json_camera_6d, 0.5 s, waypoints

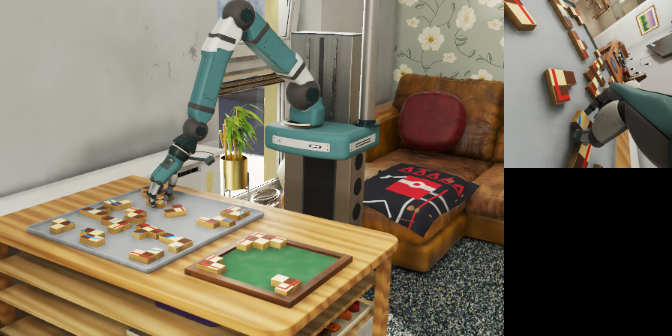R -272 97 1830, -23 87 43, -61 21 -76, 20, tips 15 22 124, 16 71 125, 6 43 74. Base. Camera 610, 0 -96 -27
{"arm": {"position": [-0.272, 0.097, 1.830], "rotation": [0.758, 0.435, -0.486, -0.611, 0.214, -0.762], "gripper": 0.020, "thumb": [0.015, 0.022, 0.124], "index": [0.016, 0.071, 0.125], "middle": [0.006, 0.043, 0.074]}, "base": [0.000, 0.000, 0.000]}

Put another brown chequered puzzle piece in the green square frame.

{"arm": {"position": [-0.272, 0.097, 1.830], "rotation": [0.751, 0.427, -0.504, -0.625, 0.211, -0.752], "gripper": 0.000, "thumb": [0.016, 0.032, 0.123], "index": [0.016, 0.062, 0.125], "middle": [0.006, 0.043, 0.071]}, "base": [0.000, 0.000, 0.000]}
